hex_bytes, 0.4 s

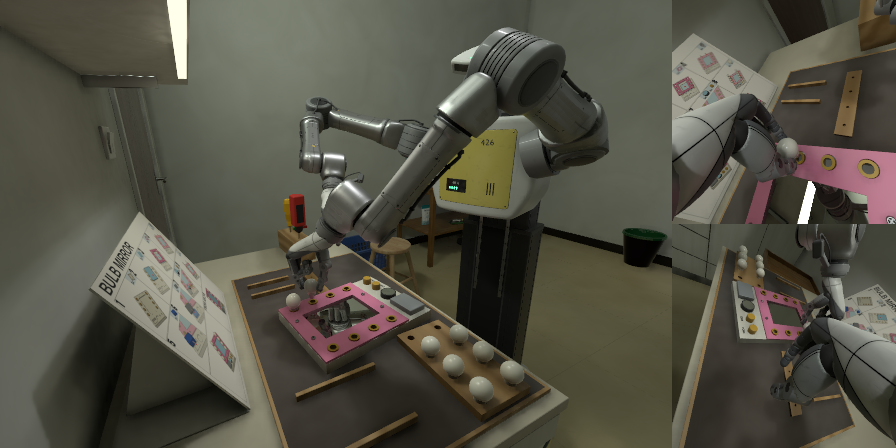R -6 306 850, 0 100 0, -8 0 -100, 17, tips 15 27 135, 16 74 135, 7 47 80, -11 44 71. L -75 344 641, 0 100 0, 94 0 -34, 16, tips 15 -29 134, 16 -73 135, 7 -48 68, -11 -47 60. Base. Camera 426, -1 29 96, 100 5 0

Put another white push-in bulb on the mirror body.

800800800800800800D528008008008008008008008008008008008007FD818824800800800FFF8067D97F48068167F2800800800800800800800800800
